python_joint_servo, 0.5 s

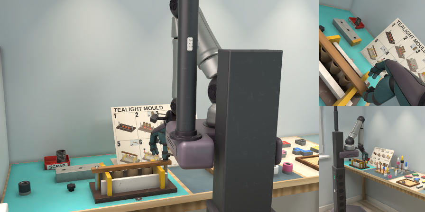R joints -25 39 2 142 2 -38 -3, 344 166 131, 0 -1 -100, 88 47 0, 43, tips 16 14 125, 24 72 126, 6 73 126, -10 40 66, -21 39 59. Torso joints 802. Base. Camera -937 355 565, 97 -14 -19, -14 -99 1
arm.servo_j([-0.441, 0.687, 0.041, 2.473, 0.027, -0.661, -0.051])
arm.gripper.move(0.043)
arm.move_thumb(0.016, 0.014, 0.125)
arm.move_index(0.024, 0.072, 0.126)
arm.move_middle(0.006, 0.073, 0.126)
arm.move_ring(-0.010, 0.040, 0.066)
arm.move_little(-0.021, 0.039, 0.059)
torso.move(0.802)
base.move(0.000, 0.000, 0.000)

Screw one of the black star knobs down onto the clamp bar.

arm.servo_j([-0.315, 0.690, 0.035, 2.439, -0.116, -0.634, -0.036])
arm.gripper.move(0.031)
arm.move_thumb(0.013, 0.027, 0.124)
arm.move_middle(0.006, 0.073, 0.125)
